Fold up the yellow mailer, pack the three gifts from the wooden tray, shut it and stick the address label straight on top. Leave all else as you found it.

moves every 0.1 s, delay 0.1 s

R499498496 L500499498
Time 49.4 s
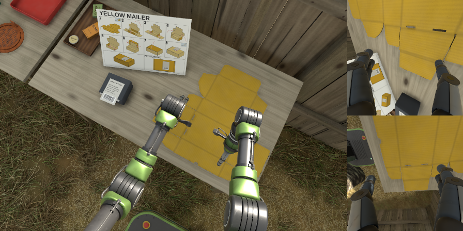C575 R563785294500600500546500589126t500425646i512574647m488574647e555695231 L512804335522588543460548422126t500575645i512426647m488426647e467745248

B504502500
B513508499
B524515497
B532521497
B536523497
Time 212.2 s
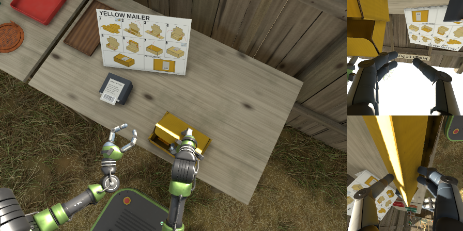C575 R514789301479591537447522418049t500467645i512533647m488533646e502762183 L460790312558495581419494558031t500524645i512477646m488477647e378757211

R494518489511500493500
R493522488513500492500
R493523488515500491500
R494522490515500491500
R495518492512500492500
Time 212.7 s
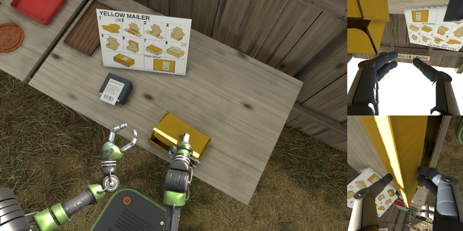C575 R512795298488586550450538422052t500465646i512534647m488533646e500763171 L460790312558495581419494558031t500524645i512477646m488477647e378757211

hold
hold
hold
Rt500503499
Rt500504499m500499500
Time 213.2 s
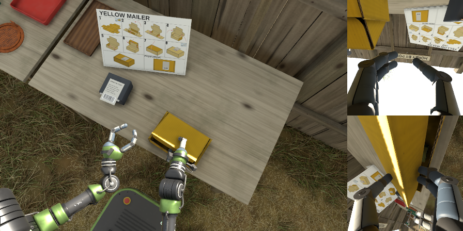C575 R511798296493581559453549427053t500464646i512535647m488533646e499762165 L460790312558495581419494558031t500524645i512477646m488477647e378757211

hold
R500502499495500504500t500502500i500498500
R499504496485500510500t500500501i500499500m500501500
R497504495476500515500t500498500i500501500m500502500
R496505495472499518500
R496506496472499518500
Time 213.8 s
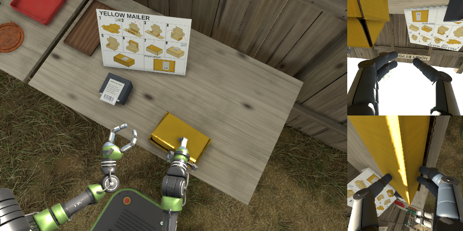C575 R510799295487586549449537422056t500463646i512537647m488533646e500763169 L460790312558495581419494558031t500524645i512477646m488477647e378757211

R497506497474499517500
R498507498476499515500
R499508498479499514500t500502501
R499508498482499511500
R499507498487500508500t500503501
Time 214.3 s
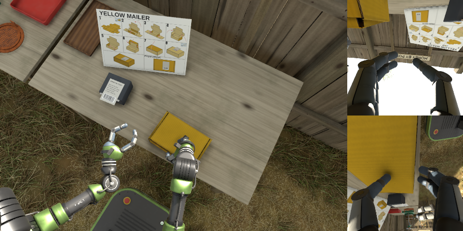C575 R509802294467593518446497416058t500460646i512537647m488534646e502762185 L460790312558495581419494558031t500524645i512477646m488477647e378757211

R499506499490500506500t500503500
R500506499493500505500t500503500
R500507499494500504500
hold
Rt500502500
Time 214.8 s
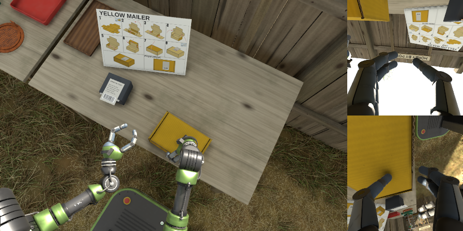C575 R509803294459591506447481417056t500463646i512537647m488534646e504761193 L460790312558495581419494558031t500524645i512477646m488477647e379757211

hold
R498507496
Rt500501501
hold
R498503496t500509501i500491500m500492501 L496502504495498498500t500502500i500498500m500498500
R498497496t500512500i500488500m500489501 L489507512487496494500
R498487496t500512500i500487500m500489501 L482511519479494489500
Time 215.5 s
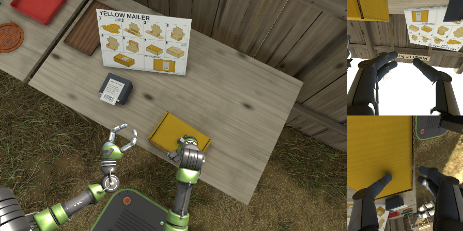C575 R509803294458591505447481417054t500464646i512535647m488533646e504761193 L460790312558495581418495558031t500525645i512476646m488476647e379757211

R499474499t500513500i500487500m500488500 L478514522476493485500
R503467500t500510500 L477514522475492483500
R510468501500501501500t500508498i500494498m500494498 L477514521475491481500
R517474501t500503500i500496500m500496500 L477514521476491480500
R524480502501501502500t500506498i500495499m500496499 L478513521477490479500
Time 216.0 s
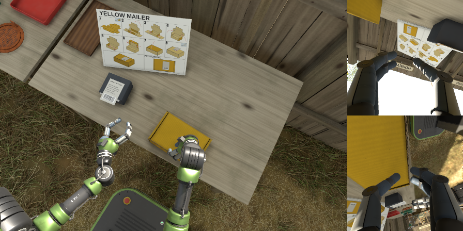C575 R510795294458590503447478418019t500482646i512518647m488518647e505760195 L451796321550511586416527546034t500526645i512475646m488475647e382757206

R530485503501501503500t500513495i500489497m500490497 L478513520478490478500
R534488503501501503500t500502499i500498499m500498499 L478512520479489477500
R537491504502501503500t500507498i500494498m500494498 L477513519480489475500
R539493504502502503500t500494503i500504502m500504502 L477512518480488474500
R541495504502502504500t500501500i500498500m500499500 L477511517481488473500
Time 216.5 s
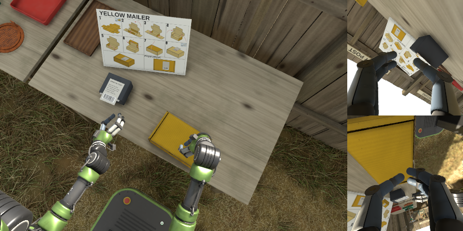C575 R521789295454589505447477418005t500490643i512511645m488511645e509759200 L442802329543523587425563521035t500526645i512475646m488475647e390758204

R542496504502502504500t500494503i500503502m500503502 L477510516482488472500
R543497504502501503500m500502501 L477510514484488470500
R544497504503501503500 L477508513485488468500
R545498504503500502500 L476507511486488467500
R545498504504499502500 L475506509487487466500
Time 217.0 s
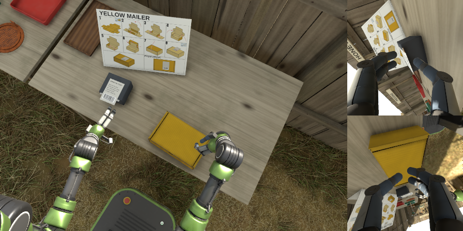C575 R540787298450586509447477419011t500485646i512513647m488513646e518755205 L432807337539528588459591490035t500526645i512475646m488475647e401760206

R538498503504499501500 L479504507490489471500
R524498502 L486502504493493481500
hold
hold
R500499499
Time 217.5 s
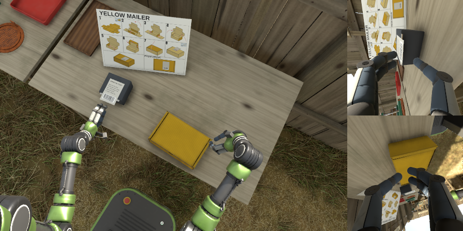C575 R551787299448585512448479417012t500485646i512513647m488514646e523753208 L425808339537526589489597476035t500526645i512475646m488475647e405760209

hold
hold
L503500509t500496500i500505500m500505500
L507501519
L509501526m500505500
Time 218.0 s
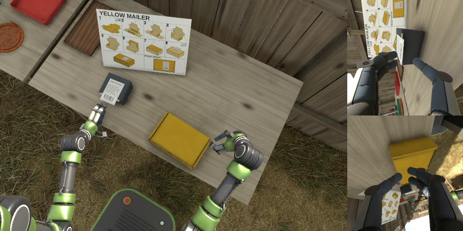C575 R551787299448585512447479417012t500485646i512513647m488514646e523753208 L426809341537526589490597476029t500524645i512478647m488478647e404761211

L510501527500499500500t500496500i500504500m500504500
L508501523t500501500i500501500m500501500
L506500517t500494499i500505499m500505499
L503500509t500498500i500502500m500502500
L501499504t500494499i500504499m500505499
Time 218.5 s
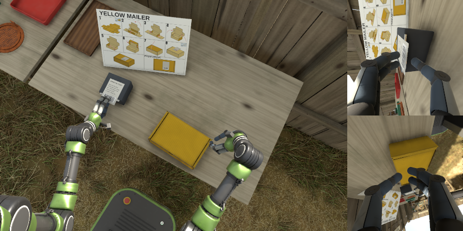C575 R551787299448585512447479417012t500485646i512513647m488514646e523753208 L429809350536526590490597476019t500519645i512482646m488483646e404762220

Lt500500501i500500501m500499500
L500499500m500499500
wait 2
Lt500495500i500506500m500504500
hold
Lt500495500i500506499m500504500
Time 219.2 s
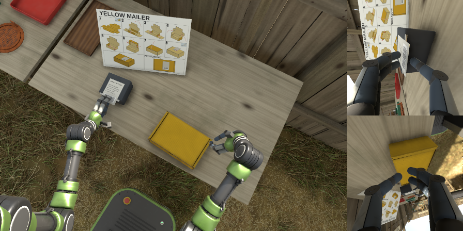C575 R551787299448585512447479417012t500485646i512513647m488514646e523753208 L429809351536526589490596476018t500518646i512483647m488483646e404762220

Lt500495500i500506499m500505500
Lt500495500i500506500
Lt500495500m500505500
Lt500495500i500505500m500505500
Lt500495500m500505500
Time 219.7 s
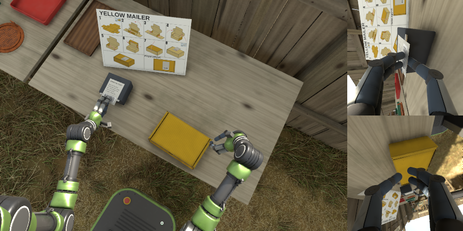C575 R551787299448585512447479417012t500485646i512513647m488514646e523753208 L429809351536526589490596476002t500510646i512492647m488489646e404762220

L500497499t500499500i500501500m500505500
L500493500t500497498i500504498m500501499
R499500500 L500486500t500493496i500507497m500504498
L500478500t500489494i500510495m500506496
L499469497i500509496
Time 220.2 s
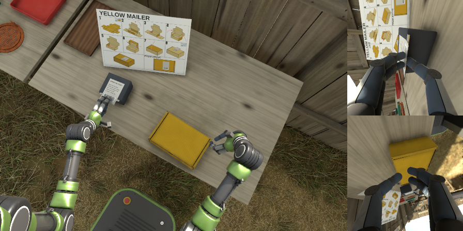C575 R551787299448585512447479417012t500485646i512513647m488514646e523753208 L429808351536526590490596476000t500508645i512493647m488493646e404762220

L497460492i500509496m500507497
L494454487t500491496
L492450482
L501456481
R500499499 L520469484498501499500
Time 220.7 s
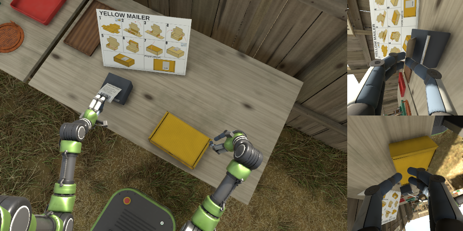C575 R551787299448585512447479417012t500485646i512513647m488514646e523753208 L428790347536526589490596476000t500506644i512494646m488493646e404761215

L542483488496502500500
L560495490495504500500
L571501489494505501500
L578504486495506501500
L582503481495507501500
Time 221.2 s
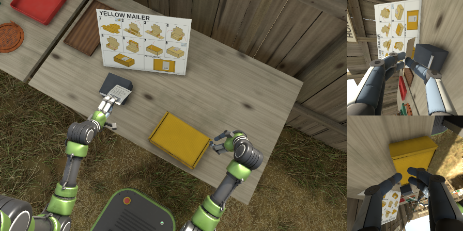C575 R551787299448585512447479417012t500485646i512513647m488514646e523753208 L444785343539531587489595471000t500507644i512494646m488493646e401762217

L583501476496507501500
L581499470497506501500
L578496466497506501500
L574495460498505501500
L570494454499504501500
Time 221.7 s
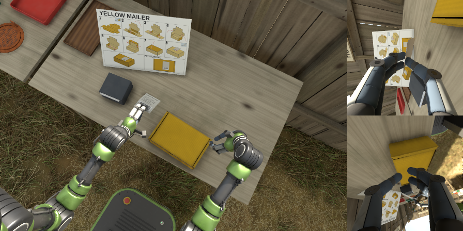C575 R551787299448585512447479417012t500485646i512513647m488514646e523753208 L480786332545537581484593466000t500507644i512494646m488493646e403763228

L565495447500504502500
L561497441500504502500
L557500435499504502500
L555503430498504502500
L544504439
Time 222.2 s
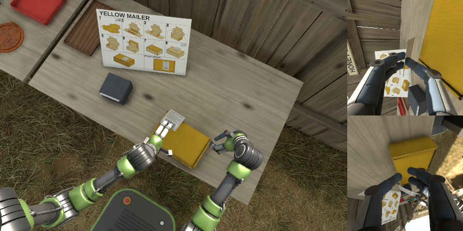C575 R551787299448585512447479417012t500485646i512513647m488514646e523753208 L506785310547539579480592467000t500507644i512494646m488493646e409763232

L527503459
L512502480
hold
hold
hold
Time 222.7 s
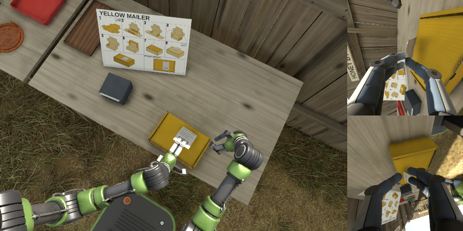C575 R551787299448585512447479417012t500485646i512513647m488514646e523753208 L515786298548540578479592466000t500507644i512494646m488493646e411762232

Lt500492497m500508496
R498500500 L499504500
R495501501 L499512499
R489503504 L499520498
R479506507 L497525496
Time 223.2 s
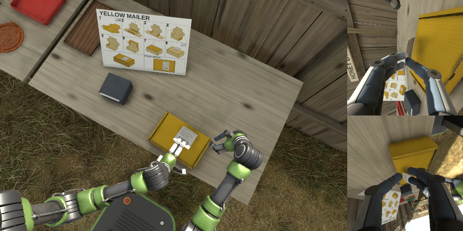C575 R551787299448585512447479417012t500485646i512513647m488514646e523753208 L515788298549540577479591466000t500507645i512494646m488493646e411762232

R469510511 L496526495500501500500
R460514515 L495525493
R454516518 L495520493
R450517520 L496514494
R453516519 L497508496
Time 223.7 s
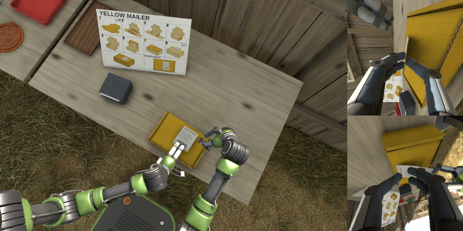C575 R537792305448585512448479417012t500485646i512513647m488514646e517755208 L514798296549540577478591466000t500507645i512494646m488493646e408763231

R460514515 L498505498
R472510510 L498503498
R484505505 L499502499
R492502502
hold
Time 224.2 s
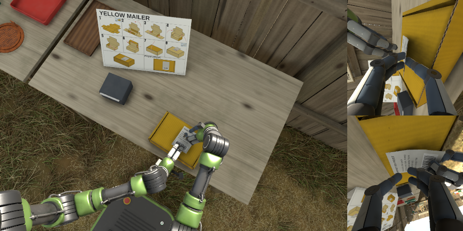C575 R525797310448585512448479417012t500485646i512513647m488514646e514755209 L513800295549541577478591466000t500507645i512494646m488493646e408763231

hold
hold
R500508499
R500517499 L499499499
R500522499
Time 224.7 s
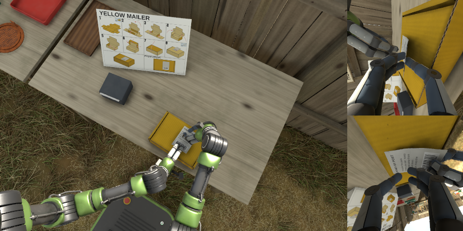C575 R524799310448585512448479417012t500485646i512513647m488514646e513755209 L514800295549541577478591466000t500507645i512494646m488493646e408763231

R500521499
R499517499
R499514499
R499511498t500499500
Rt500497501
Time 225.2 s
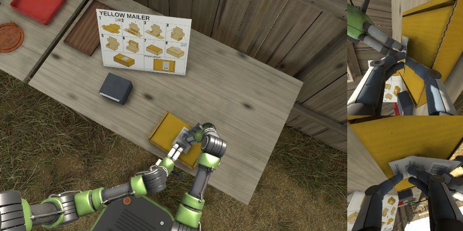C575 R525804311448585513447480417009t500488644i512514646m488514646e513755209 L513800295549540577478591466000t500507645i512494647m488494646e408763231

Rt500496501
Rt500495502
Rt500494502
Rt500493503i500500501
Lt500494497i500507497m500505498
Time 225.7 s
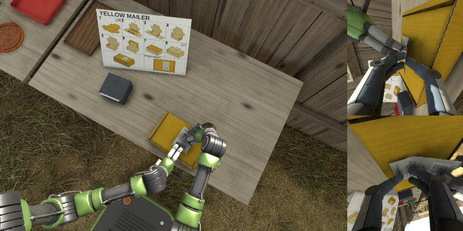C575 R525804311448585512447480417009t500488644i512514646m488514646e514755209 L513800295549540577478591466000t500507645i512494647m488494646e408763231

Rt500492503 L500499500t500498499i500502499m500502499
Rt500491503 L500498500t500501500i500499500m500499500
L500497500t500502500i500498500m500498500
Rt500490504 Lt500503500i500497500m500496500
Rt500489504 L499498499t500504500i500495500m500495500
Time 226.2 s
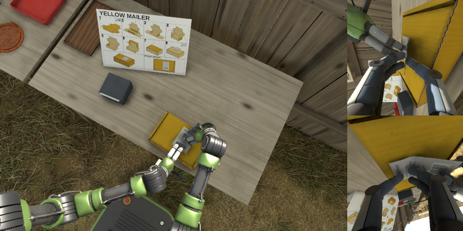C575 R525804311448585513447480417009t500488644i512514646m488514646e514755209 L513800295549540577478591466000t500509645i512493647m488492646e408763231

Rt500488504 L499498498t500506500i500493500m500495501
Ri500500501 L498499497t500506500i500495500
Rt500487504 L498499496t500505500m500497501
Rt500486504 L497499495
L496499494t500500499
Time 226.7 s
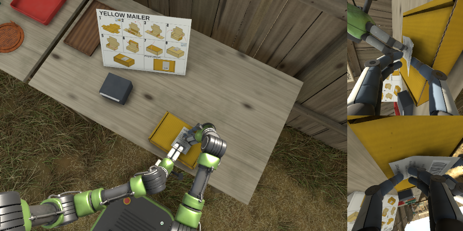C575 R525804311448585513447480417009t500488644i512514646m488514646e513755209 L513800294549540577478591466015t500519646i512486647m488487647e408763231

Rt500485505 L495500492t500498499
Rt500484505 L494500491t500496498
L493501489t500495498
Rt500483505 L493501488t500493497
Rt500482505i500499501 Lt500493497
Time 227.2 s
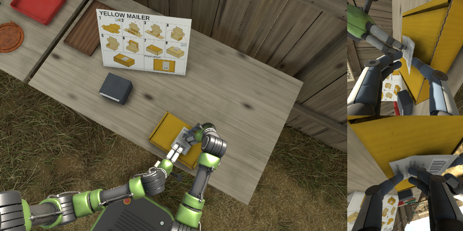C575 R525804311448585512447480417009t500488644i512515647m488514646e513755209 L512800293549540577479592466017t500520647i512486647m488486647e406763230

Rt500481505 Lt500493497
Rt500481505 Lt500492497
Rt500480505i500496500
Rt500479505i500495500 Lt500493497
L498499496
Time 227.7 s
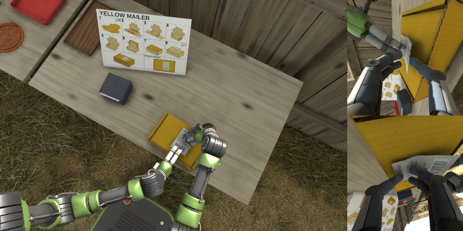C575 R524804310448585512448479417011t500488644i512516648m488514646e513755209 L511800291549540577478592466012t500516646i512486647m488486647e405763230

Rt500478505i500495499 L498499496
Ri500494499 L497499495
R499510500t500478506 L496499494
L496499494
Ri500493498
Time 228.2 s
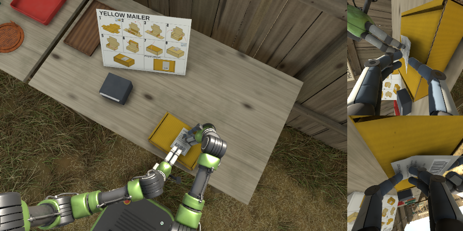C575 R524804310448585512448480417011t500487645i512516648m488514646e513755209 L511800291549540577478592466012t500515645i512486647m488486647e405763230

Rt500477505 Lt500496498
Rt500477505 Lt500502501
Rt500477505i500499499 Lt500504502
Rt500477505i500503500
Rt500476505i500504501
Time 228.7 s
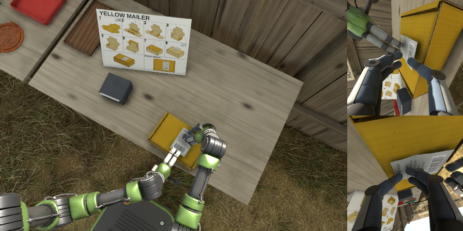C575 R525804310448585513447481417009t500486645i512510646m488514646e513755208 L510800289549540577478592466011t500514645i512486647m488486647e403763230

hold
L501502502
Rt500475505i500501500 L501502503
Ri500501500 L501502503
hold
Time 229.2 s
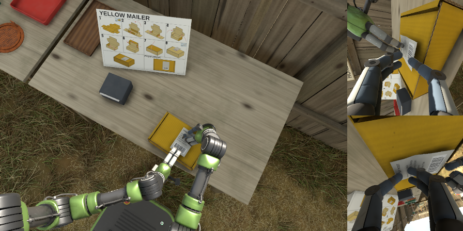C575 R525804310448585513447481417010t500486645i512513647m488514646e513755208 L510800289549540577478592466012t500515645i512486647m488486647e404763230

hold
Rt500474505
hold
L500501500
L498501497
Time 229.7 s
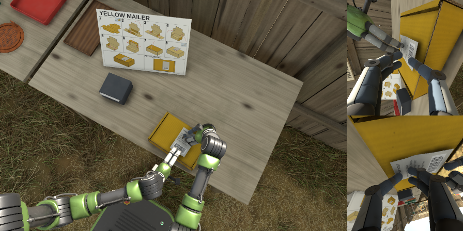C575 R525804310448585513447481417011t500486645i512514647m488514646e513755208 L510800290549540577478592466012t500515645i512486647m488486647e404763230

L495500493
Rt500473505 L491498488
R498505500 L489495484
R497491499498501500500 L488490483
R495483495t500473504 L488485482
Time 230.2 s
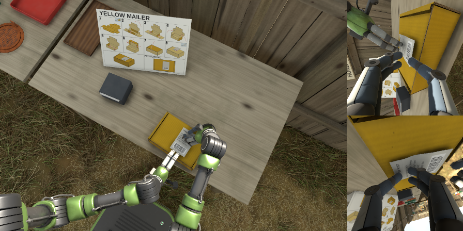C575 R524803310448585513447480417013t500484646i512514647m488514646e513755208 L507799285549540577478592466012t500515645i512486647m488486647e401763229

R490486488499502500500t500480502 L487481480
R487496483t500499500 L486477478
R490509486t500519497 L484476475
R495517493t500522496 L484475474
R500519500t500518496 L485478477
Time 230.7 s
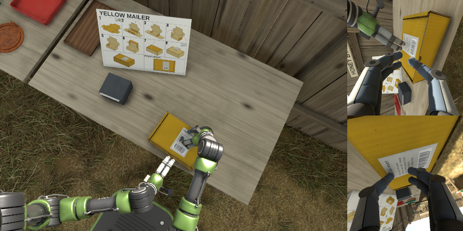C575 R521802306449585513446480419025t500472649i512514647m488514646e511757204 L502791277549541577478591466012t500515645i512486647m488486647e394762229

R501516503 L488481482
R501512501t500505499 L491486487
R499503498 L493490491
R499490496t500499501i500497500m500499500 L496494494
R496481492t500501500i500495499m500497499
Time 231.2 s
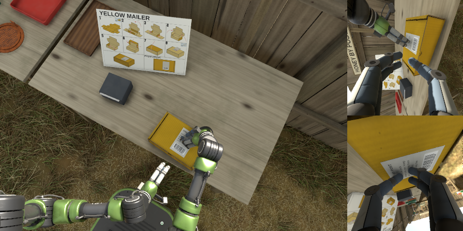C575 R522804307449585513446480418010t500487644i512514647m488514646e511757205 L498785271549541577478591466012t500515645i512486647m488486647e390761229

R489480483t500498501i500499500m500501500
R483488474i500501500
R478498468m500502501
R481506472 L499500498
R490515484i500501500
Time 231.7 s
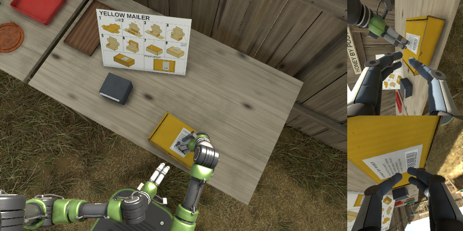C575 R517800299449585513446480419012t500485645i512513647m488514646e508759198 L498784270549541577478591466012t500515645i512486647m488486647e389761229

R498520497
R502520504
R503515505
R502509502
R501502500t500495502
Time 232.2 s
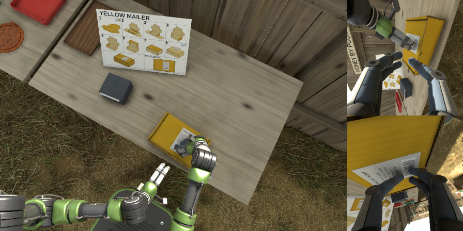C575 R516805298448585513446480418009t500489644i512516646m488514647e507760195 L498784270549541577478591466012t500515645i512486647m488486647e390761229

R501489499
R499480496t500493503i500497501
R493482489t500494502i500499500
R489494484t500499500
R491509487t500502499
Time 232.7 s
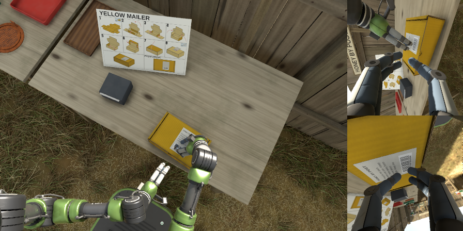C575 R515801297449585513446479419015t500483646i512514647m488514647e507760195 L498785271549541577478591466012t500515645i512486647m488486647e390761229

R496518495
R500519501
R502516503
R501510501
R500502499t500496502
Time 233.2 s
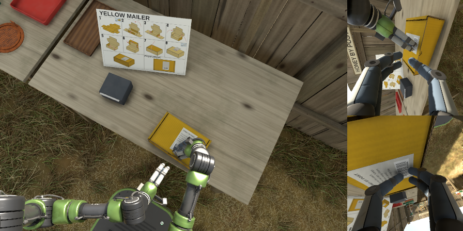C575 R514805296448585513446480418009t500489644i512515646m488514647e506761192 L498784270549541577478591466012t500515645i512486647m488486647e389761229

R500489498
R500480498t500494503
R500479499t500495502
Rt500499500
Rt500501499
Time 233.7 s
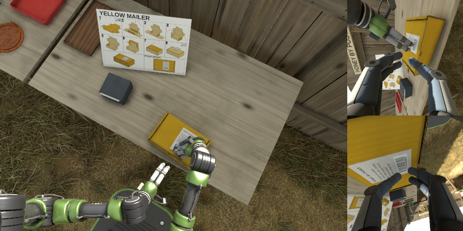C575 R514800296449585513446479419014t500483646i512514646m488514647e506761193 L498785270549541577478591466012t500515645i512486647m488486647e389761229

hold
hold
hold
hold
hold
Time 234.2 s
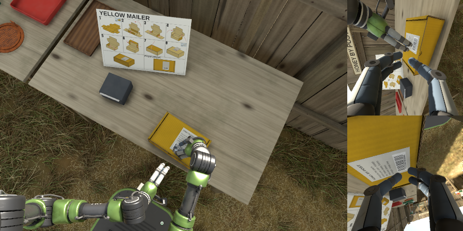C575 R514799295449585513446479419013t500485645i512514646m488514647e506761193 L498784270549541577478591466012t500515645i512486647m488486647e389761229

L499499498
L499498497
hold
L499499498
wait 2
R500492500t500492500i500509500m500508500 Lt500509500i500491500m500491500
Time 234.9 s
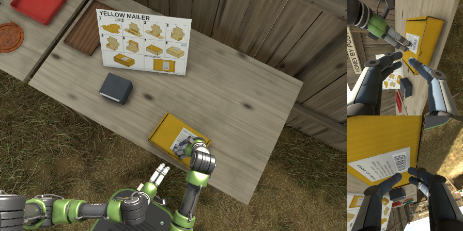C575 R514799295449585513446479419013t500485645i512514646m488514647e506761193 L498784270549541577478591466012t500515645i512486647m488486647e389761230

R501483501t500483500i500517500m500517500 Lt500517500i500483500m500483500
R502472503t500481500i500519500m500519500 Lt500519500i500481500m500481500
R502465504
R503461505
R504458506
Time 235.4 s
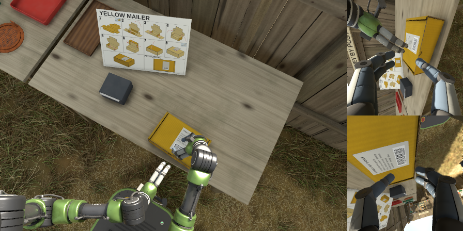C575 R515792296449585513446480419048t500467646i512531647m488532647e507760195 L498784270549541577478591466047t500533645i512469647m488468647e389761230

R504459506
R504462506
R504469506
R504477505
R503485503
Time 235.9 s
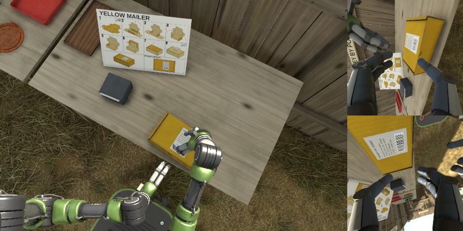C575 R516777299449585513446480419053t500464645i512534646m488534647e510758202 L498784270549541577478591466052t500535645i512466647m488466647e389761230

R501492501
hold
hold
hold
hold
